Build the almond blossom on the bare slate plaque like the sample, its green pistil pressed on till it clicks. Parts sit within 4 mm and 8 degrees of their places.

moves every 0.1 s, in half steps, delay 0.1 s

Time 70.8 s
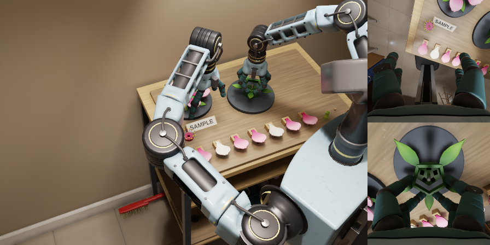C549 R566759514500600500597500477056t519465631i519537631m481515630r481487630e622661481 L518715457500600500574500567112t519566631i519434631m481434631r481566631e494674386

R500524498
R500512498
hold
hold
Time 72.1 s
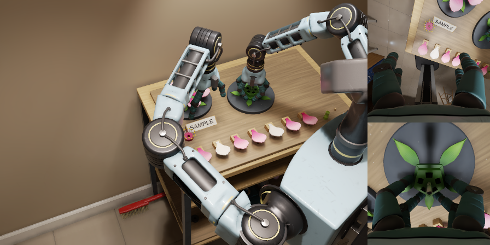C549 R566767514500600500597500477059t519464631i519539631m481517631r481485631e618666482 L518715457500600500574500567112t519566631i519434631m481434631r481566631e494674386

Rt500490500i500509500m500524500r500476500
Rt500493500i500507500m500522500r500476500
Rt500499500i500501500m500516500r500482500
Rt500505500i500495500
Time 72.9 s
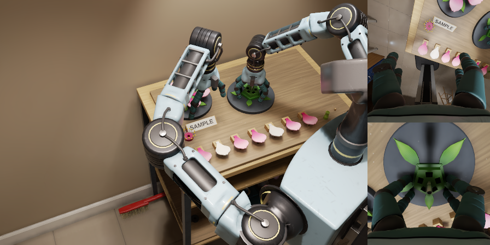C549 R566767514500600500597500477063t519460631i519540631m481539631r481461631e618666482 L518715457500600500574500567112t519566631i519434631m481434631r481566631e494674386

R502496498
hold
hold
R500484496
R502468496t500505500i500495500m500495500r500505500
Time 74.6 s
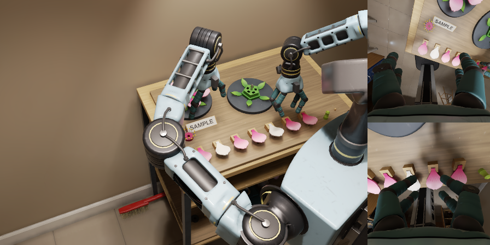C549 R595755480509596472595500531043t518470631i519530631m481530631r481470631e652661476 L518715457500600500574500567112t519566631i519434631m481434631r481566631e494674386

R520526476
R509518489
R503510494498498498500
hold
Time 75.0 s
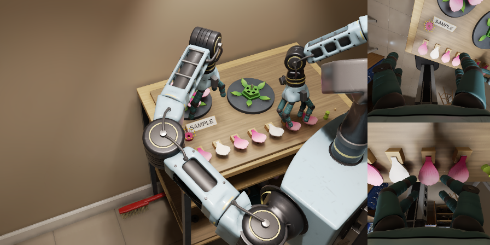C549 R599759476512594469593500537044t518470631i519530631m481530631r481470631e652662477 L518715457500600500574500567112t519566631i519434631m481434631r481566631e494674386

hold
R500498498
hold
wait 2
R500508498502500500500
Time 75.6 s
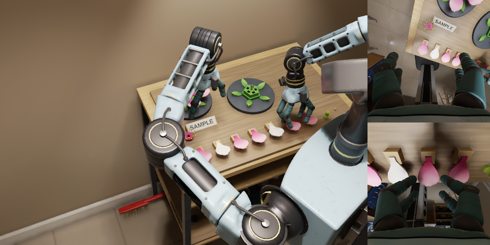C549 R599760476513594468593500538044t518470631i519530631m481530631r481470631e652662477 L518715457500600500574500567112t519566631i519434631m481434631r481566631e494674386

R498520500
R498530500
R498532500
R500526498
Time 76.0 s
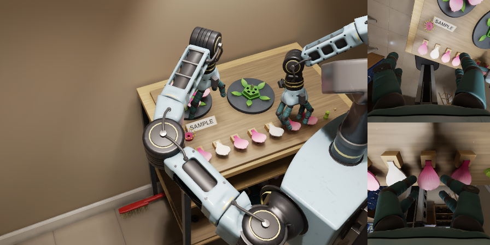C549 R599764477513594469593500538044t518470631i519530631m481530631r481470631e649664479 L518715457500600500574500567112t519566631i519434631m481434631r481566631e494674386

R500516496
R500508496
R500502498
hold
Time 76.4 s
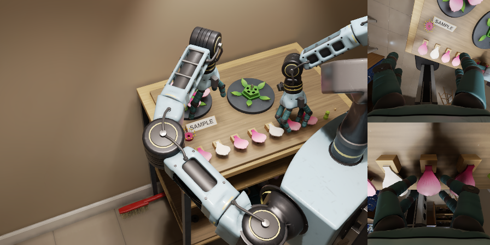C549 R599766476513594469593500538044t518470631i519530631m481530631r481470631e648664479 L518715457500600500574500567112t519566631i519434631m481434631r481566631e494674386

Rt501504500i500495500m500495500r500505500
hold
Rt500504500i500495500m500495500r500505500
Rt500504500i500495500m500499500r500501500
Rt500504500i500495500m500501500r500499500
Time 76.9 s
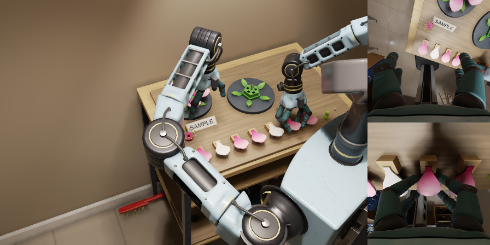C549 R599766477513594469593500538035t519474631i519525631m481527631r481473631e648664479 L518715457500600500574500567112t519566631i519434631m481434631r481566631e494674386

Rt500504501i500499500r500500499
Rt500501500i500496499m500495499r500505499
Rt500504499i500491497m500490498r500510498
hold
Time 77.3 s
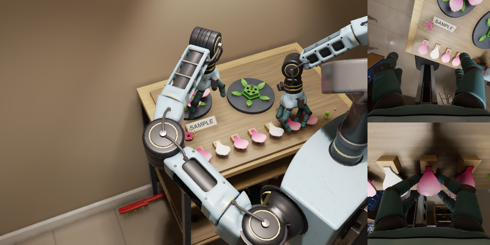C549 R598766477513594469593500538032t519476631i519524631m481527631r481474631e648664479 L518715457500600500574500567112t519566631i519434631m481434631r481566631e494674386

Rt500505498i500490497m500491498r500509498
hold
Rr500509498
hold
hold
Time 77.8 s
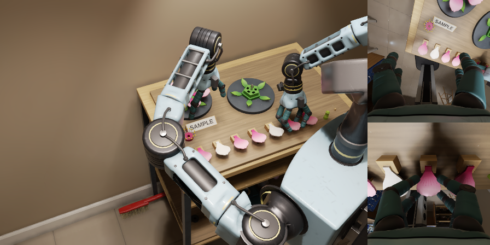C549 R599766477513594469593500538030t519476630i519523631m481525631r481474631e648664479 L518715457500600500574500567112t519566631i519434631m481434631r481566631e494674386

R502496496506500503500
R501492494512500505500
R501478494
R500460496
R493436507
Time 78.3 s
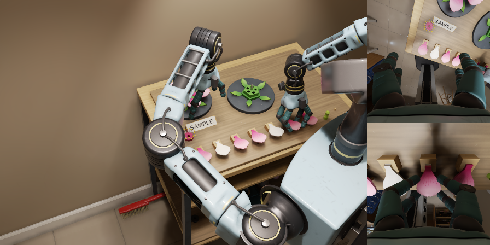C549 R599764476511596474593500537030t519476630i519523631m481525631r481474631e651662477 L518715457500600500574500567112t519566631i519434631m481434631r481566631e494674386

R480420520m500491498r500510498
R458422546498500498500t500506498i500489497m500490497r500511497
R434436572t500507498i500487496m500489497r500512497
R414460594494502497500m500488497r500513497
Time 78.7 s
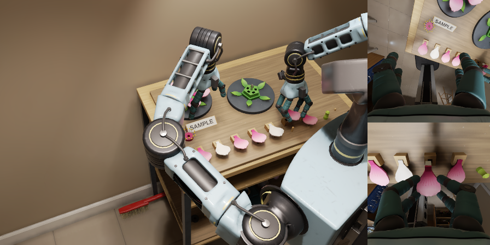C549 R594752482511596474593500537030t519477630i519523631m481525631r481475631e649658477 L519715457500600500574500567112t519566631i519434631m481434631r481566631e494674386

R403482603
R403502599494500499500
R413514586496500500500
R437526560
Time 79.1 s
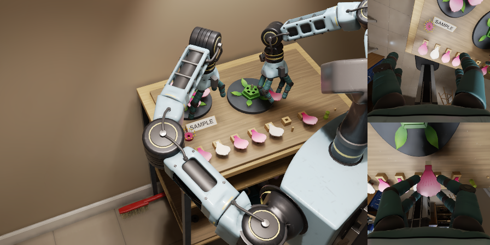C549 R578749499513594470593499537030t519477630i519523631m481524631r481476631e628662481 L518715457500600500574500567112t519566631i519434631m481434631r481566631e494674386

R463532535500500502500
R483530516e460520502
R494522505e474510500
Re484502499
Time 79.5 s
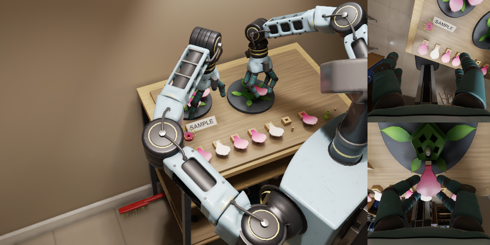C549 R572754506513594468593500537030t519477630i519523631m481524631r481476631e619666482 L518715457500600500574500567112t519566631i519434631m481434631r481566631e494674386

Rt499506499i500489497m500492498r500509498
Rt499504499i500491497m500494498r500507498
hold
Ri500491498
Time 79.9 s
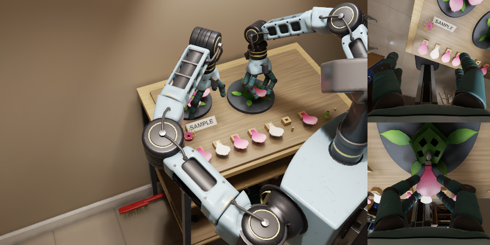C549 R572755506512594469593500537030t519476630i519523631m481524631r481475631e619666482 L518715457500600500574500567112t519566631i519434631m481434631r481566631e494674386

hold
hold
R502504496502500500500
R504508496504500502500
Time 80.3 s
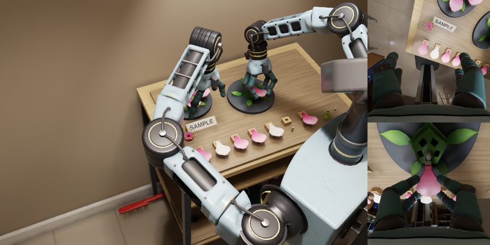C549 R572755506512594469593500537030t519476630i519523631m481524630r481475631e619666482 L518715457500600500574500567112t519566631i519434631m481434631r481566631e494674386

R504514498
R502514498504500502500
R502514498
R500510496e486504499
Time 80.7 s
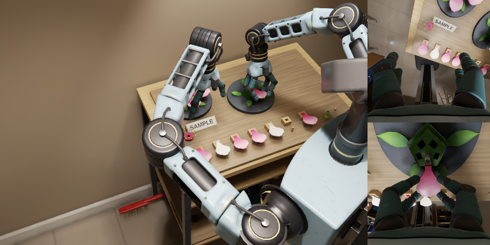C549 R572758506512595471593500537030t519476630i519523631m481524630r481475631e619666482 L518715457500600500574500567112t519566631i519434631m481434631r481566631e494674386

R500506496e486500497
hold
hold
hold
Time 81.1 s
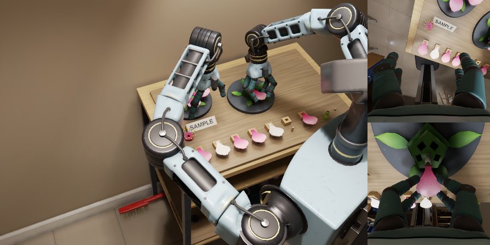C549 R572759506511595471593500537030t519476630i519523631m481524630r481475631e618666482 L518715457500600500574500567112t519566631i519434631m481434631r481566631e494674386

R502504496
R502508496e486504499
R502510496e486504499
R502508496t500504499i500493498m500495499r500506498e488500497
Rt500501500i500498500m500498500r500502500e494502499
